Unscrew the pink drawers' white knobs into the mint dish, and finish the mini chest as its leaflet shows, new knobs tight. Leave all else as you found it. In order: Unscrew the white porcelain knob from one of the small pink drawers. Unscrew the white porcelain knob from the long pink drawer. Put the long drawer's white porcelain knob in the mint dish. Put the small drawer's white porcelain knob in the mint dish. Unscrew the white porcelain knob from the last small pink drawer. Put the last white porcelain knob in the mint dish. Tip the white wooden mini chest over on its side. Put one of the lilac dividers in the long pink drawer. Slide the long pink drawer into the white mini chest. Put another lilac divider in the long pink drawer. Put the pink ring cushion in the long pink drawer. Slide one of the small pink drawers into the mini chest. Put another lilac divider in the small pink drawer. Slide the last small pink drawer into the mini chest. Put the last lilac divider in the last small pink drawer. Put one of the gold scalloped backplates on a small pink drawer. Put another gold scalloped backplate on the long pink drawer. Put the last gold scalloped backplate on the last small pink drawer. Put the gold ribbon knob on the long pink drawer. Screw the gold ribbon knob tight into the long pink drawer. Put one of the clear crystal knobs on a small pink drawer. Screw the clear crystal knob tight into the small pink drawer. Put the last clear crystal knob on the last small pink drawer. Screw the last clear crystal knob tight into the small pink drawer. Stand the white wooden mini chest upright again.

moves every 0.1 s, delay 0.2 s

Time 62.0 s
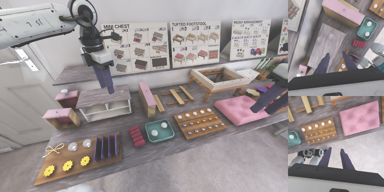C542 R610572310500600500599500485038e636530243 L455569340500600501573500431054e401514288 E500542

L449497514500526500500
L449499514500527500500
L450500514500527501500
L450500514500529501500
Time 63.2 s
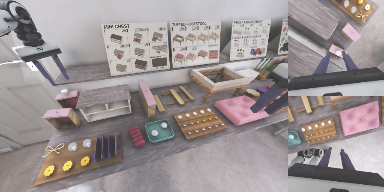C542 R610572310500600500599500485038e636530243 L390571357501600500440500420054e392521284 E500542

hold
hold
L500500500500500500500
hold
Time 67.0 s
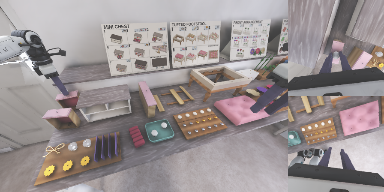C542 R610572310500600500599500485038e636530244 L387589357499600500576501435029e387528282 E500542

L500505500500446500500
L500505500500446500500
L500505500500446500500
L500505501500446500500
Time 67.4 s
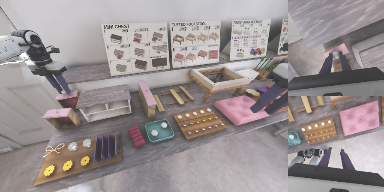C542 R610572310500600500599500485038e636530244 L387589357500600500599500512029e388528282 E500542

L500505501500446500500
L500505500501446500500
L500505500501447500500
L499505501500447500500e500498498
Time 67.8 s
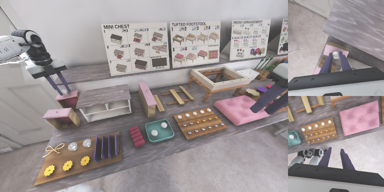C542 R610572310500600500599500485038e636530244 L387589357500600500558500581029e388528282 E500542

L499505501500446500500
L500505501501446500500
L500505501501446500500
L499505501501446500500
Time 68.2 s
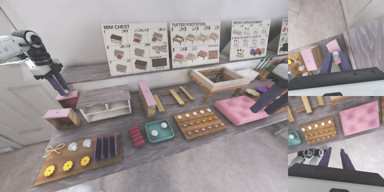C542 R610573310500600500599500485038e636530244 L387590357500600500480500598029e388527282 E500542

L499505501500446500500
L499505501500450500500
L500505500501469500500
L500505500501489500500
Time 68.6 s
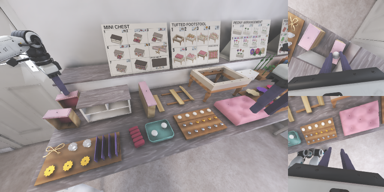C542 R610573310500600500599500485038e636530244 L387590357500600500415500552029e388527282 E500542

hold
hold
L500501501
hold
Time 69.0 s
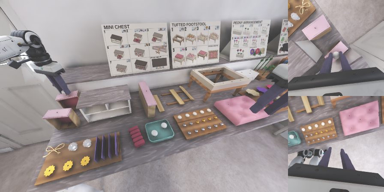C542 R610573310500600500599500485038e636530243 L387590357500600501404500527029e387527281 E500542

L500501500
hold
L500500500
hold
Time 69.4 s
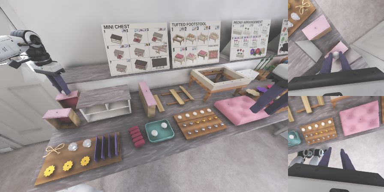C542 R610573310500600500599500485038e636530243 L387589357500600501404500527029e387527281 E500542

hold
hold
L500500500500500500510
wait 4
L500502500500514501500
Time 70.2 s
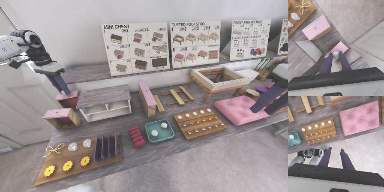C542 R610573310500600500599500485038e636530243 L387589357500600501404500527039e387527281 E500542

L499504500500537501500
L499504500499551500500
L499502500499554500500
L500500500500554500500
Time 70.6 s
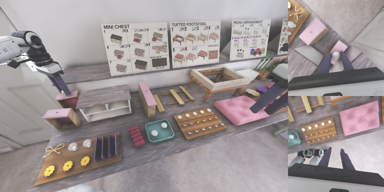C542 R610573310500600500599500485038e636530243 L387590357499600501414499552039e387527281 E500542

L500499500500554500500
L500500500500554500500
L500500500500554500500
L500499500500554501500
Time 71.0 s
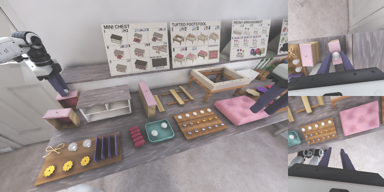C542 R610573310500600500599500485038e636530243 L387591357500600500481500598039e388528282 E500542

L500499500500554500500
L500500500500554500500
L500500500500554500500
L500500500500554500500
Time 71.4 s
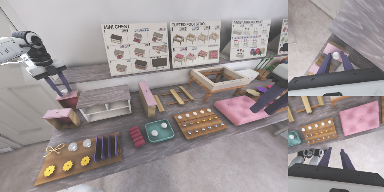C542 R610573310500600500599500485038e636530243 L387590357500600500560500580039e388529282 E500542

L500500500500554500500e500496499
L500500500500554500500
L500499500500554500500
L500500500500554500500
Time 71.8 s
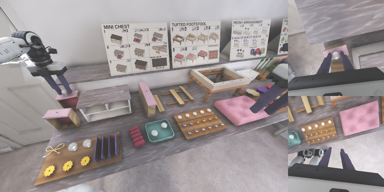C542 R610573310500600500599500485038e636530243 L387590356500600500600500509039e387529281 E500542

L500500500500554500500
L500500500500554500500
L500500500500554500500
L500500500500554501500
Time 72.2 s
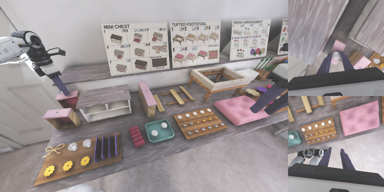C542 R610573310500600500599500485038e636530243 L387590357500600500573500432039e387529281 E500542

L500499500500554501500
L500499500499554500500
L500500500499554500500
L500500500500555500500
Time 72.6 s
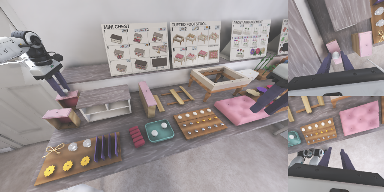C542 R610573310500600500599500485038e636530243 L387590357499600501499501400039e387529281 E500542

L500500500500554500500
L500500500500539500500
L500500500500517501500
L500500500500504501500
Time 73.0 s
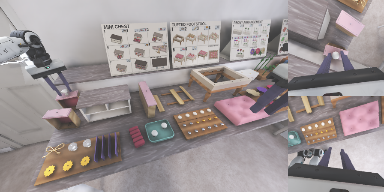C542 R610573310500600500599500485038e636530243 L387590357500600501425500434039e387530281 E500542

L500500500500500500461
hold
hold
hold
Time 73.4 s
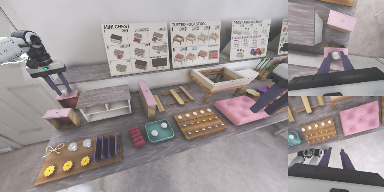C542 R610573310500600500599500485038e636530243 L387590357500600501416500446039e387530281 E500542

hold
L500501500
L500503500
L499504500500486500500
L499504500500463500500
L499504500500449500500e500498500
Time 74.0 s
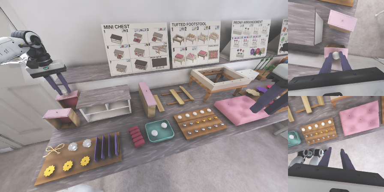C542 R610573310500600500599500485038e636530243 L387590357500600501416500446030e387530282 E500542

L499504500500446499500e500496500
L499504500500445499500e499501498
L499504500500445500500e499502498
L499504500500445500500
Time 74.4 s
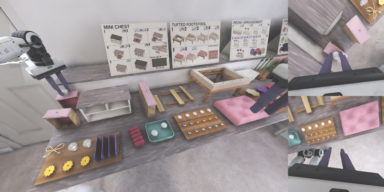C542 R610573310500600500599500485038e636530243 L386590357500600500468500405030e387529282 E500542

L499504500500445500500
L499504500501445500500
L499504500501445500500
L499504500500445500500
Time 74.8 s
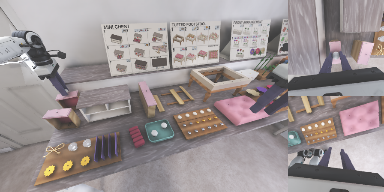C542 R610573310500600500599500485038e636530243 L387590357500600500549500413030e388529282 E500542

L499504500500445500500
L499504500501445500500
L499504500501445500500
L499504500500445500500
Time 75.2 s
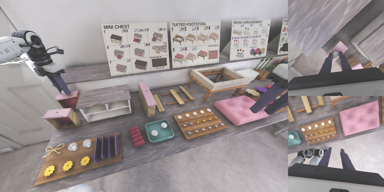C542 R610573310500600500599500485038e636530243 L387590357500600500598500479030e387529282 E500542

L499504500500445500500e500497500
L500504500500445500500
L500504500500445500500
L499504500500446500500
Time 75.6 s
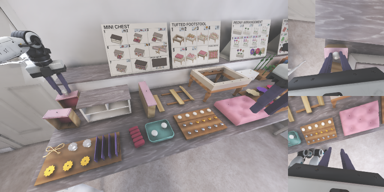C542 R610573310500600500599500485038e636530243 L387590357500600501581500558030e387528281 E500542

L499504500500446499500
L500504500500445499500
L500504500500445500500
L500504500500445500500
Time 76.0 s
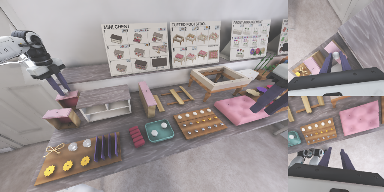C542 R610573310500600500599500485038e636530243 L386590357500600500512500599030e387528282 E500542

L499505500500445500500
L499505500500445500500
L499505500500445500500
L499505500501460500500e497498497
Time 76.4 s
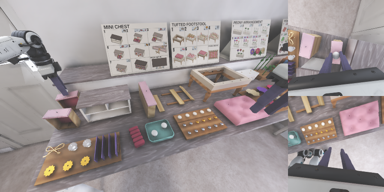C542 R610573310500600500599500485038e636530243 L387590357500600500434500575030e388528282 E500542

L500505500500482500500
L499505500500495500500
hold
L500501500
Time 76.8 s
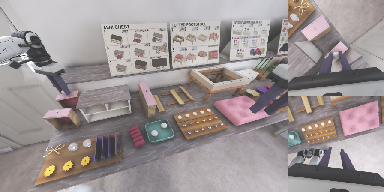C542 R610573310500600500599500485038e636530244 L387590357500600500404500527030e387528282 E500542

hold
hold
hold
hold
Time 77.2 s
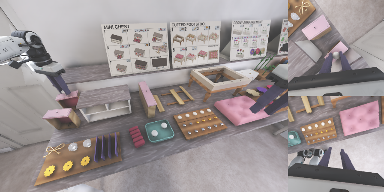C542 R610573310500600500599500485038e636530243 L387590357500600500404500527030e387527281 E500542

L500501501500500500510
L500501501500500500509
hold
hold
L499500500500511500500
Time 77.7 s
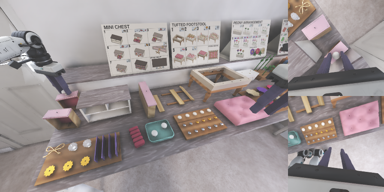C542 R610573310500600500599500485038e636530243 L387590357500600500404500527040e388527281 E500542

L499502499500532500500
L500503499500548500500
L500501500500554501500
L500500500500554501500
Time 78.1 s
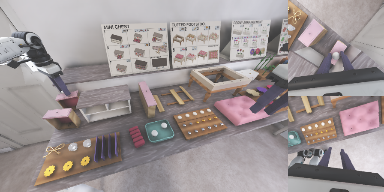C542 R610573310500600500599500485038e636530243 L386591356500600500417500556039e387528281 E500542

L500500500500554500500
L500500500500554500500
L500499500500554500500
L500499500500554500500
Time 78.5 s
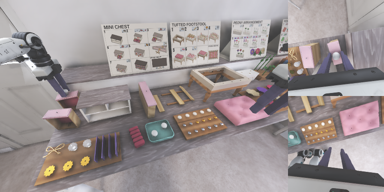C542 R610573310500600500599500485038e636530243 L386591356500600500487500599039e387529281 E500542

L500500500500554501500
L500500500500554501500
L500499500500554500500
L500499501500554500500
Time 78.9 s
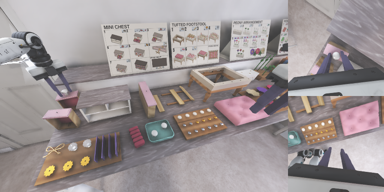C542 R610573310500600500599500485038e636530243 L387591356499600500565500576039e387529281 E500542

L500500500500554500500e500498500
L501500500500555500500
L500499500500554500500
L500500500500554501500
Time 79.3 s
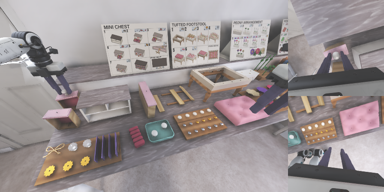C542 R610573310500600500599500485038e636530243 L387590356500600500600500503039e387529281 E500542

L500500500500554501500
L500500500499554500500
L500500500499554500500
L500500500500554500500
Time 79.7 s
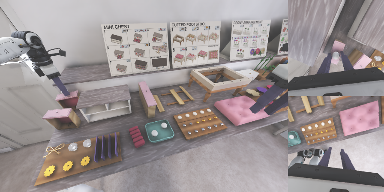C542 R610573310500600500599500485038e636530243 L387590356499600501569501428039e387529281 E500542

L499499500500554500500
L500499500500554500500
L501499500500554500500
L500500500500544501500
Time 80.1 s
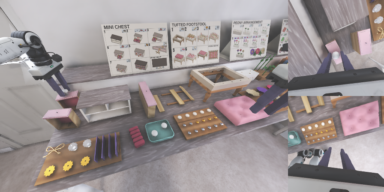C542 R610573310500600500599500485038e636530243 L386590357500600501493501400039e387530281 E500542

L500500500500522501500
L500500500
hold
L500500500499500500461
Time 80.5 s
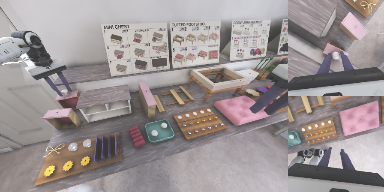C542 R610573310500600500599500485038e636530243 L387590357499600501445500417039e387530281 E500542

hold
hold
hold
hold
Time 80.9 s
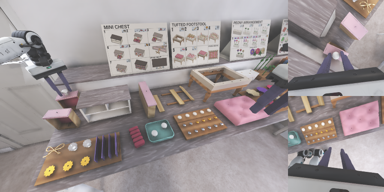C542 R610573310500600500599500485038e636530243 L387590357499600500445500417030e387530282 E500542

hold
L500501500
L500503500
L500504500500489500500e499498497
L499504500500467500500
L499504500500452499500
L500504500501446500500
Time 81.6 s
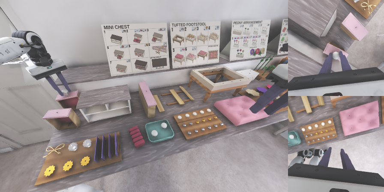C542 R610573310500600500599500485038e636530243 L387590357499600500451500413029e387530282 E500542

L500504500501445500500
L499505500501445499500
L499505501500445500500
L499505501500445500500
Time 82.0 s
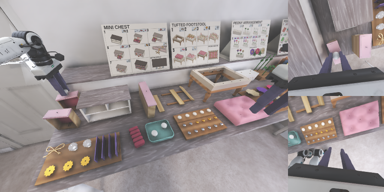C542 R610573310500600500599500485038e636530243 L387590357500600500526500403029e387530282 E500542

L499505500501445500500
L499505500501446500500
L499505500500446500500e499498498
L499505500500445500500
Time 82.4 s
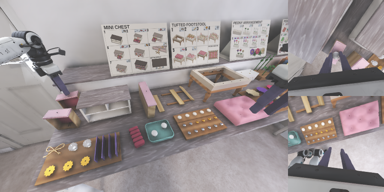C542 R610573310500600500599500485038e636530243 L387590357500600500589500455029e387530282 E500542

L499505500500445500500
L499505500500445500500
L500505500500445500500
L500505500500445500500
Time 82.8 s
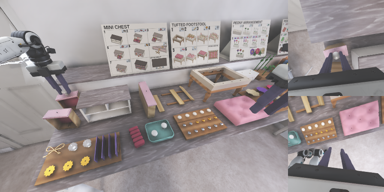C542 R610573310500600500599500485038e636530243 L386590357500600501593500536029e387529282 E500542

L499505500500445500500
L499505500500445500500
L500505500500445500500
L500505500500445500500
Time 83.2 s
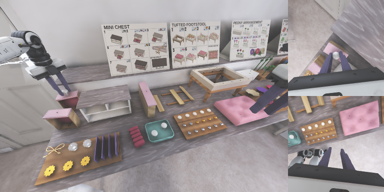C542 R610573310500600500599500485038e636530243 L387590357500600501536499593029e387529282 E500542

L500505500500445500500e500498500
L499505500500445500500
L499505500500445500500
L500505500500445500500
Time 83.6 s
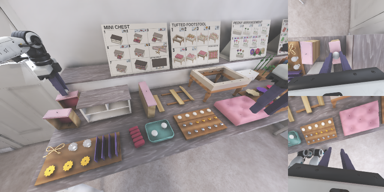C542 R610573310500600500599500485038e636530243 L387590357500600501454499589029e387528282 E500542

L500505500500456500500
L499505500500478500500
hold
L500505500500499500500
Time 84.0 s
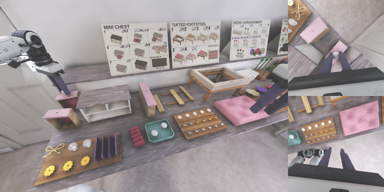C542 R610573310500600500599500485038e636530244 L387590357499600500405499532029e387528282 E500542

hold
L499501500
hold
hold
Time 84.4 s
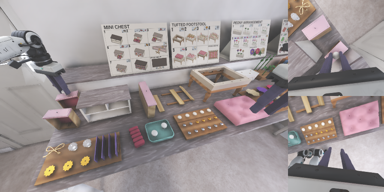C542 R610573310500600500599500485038e636530243 L387590357500600500404499527029e388528282 E500542

L500501500
L500501500500500500510
hold
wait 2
L500500501500507500500
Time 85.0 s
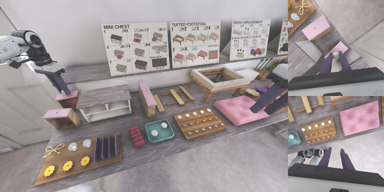C542 R610573310500600500599500485038e636530243 L387590357500600500404500527030e388528281 E500542

L500502500500528500500
L500503500500546500500
L500502500500553500500
L500500500500554500500
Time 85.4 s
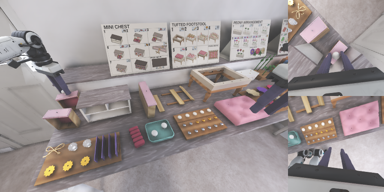C542 R610573310500600500599500485038e636530243 L387590357500600500411500545039e388528282 E500542

L500499500500554500500
L500499500500554500500
L500500500500554501500
L500500500500554501500
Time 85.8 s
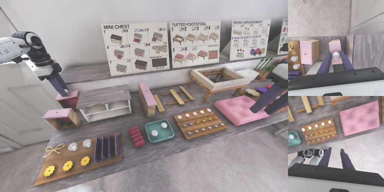C542 R610573310500600500599500485038e636530243 L387591356500600500472500596039e387529282 E500542

L500500500500554500500
L500500500500554500500
L499500500500554500500
L500500500500554500500
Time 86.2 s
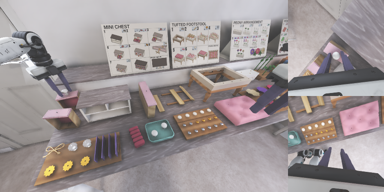C542 R610573310500600500599500485038e636530243 L387590356499600500553500585039e387529282 E500542

L500499500500554500500
L500499500500554500500e500497500
L500499500500554500500
L501499501500555500500
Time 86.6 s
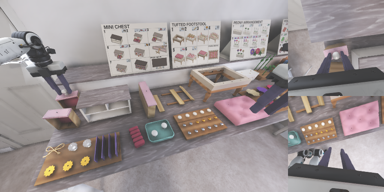C542 R610573310500600500599500485038e636530243 L387590356500600500598500518039e387530281 E500542

L500500500500554500500
L500500500500554500500
L500500500500554501500
L500500500500554501500
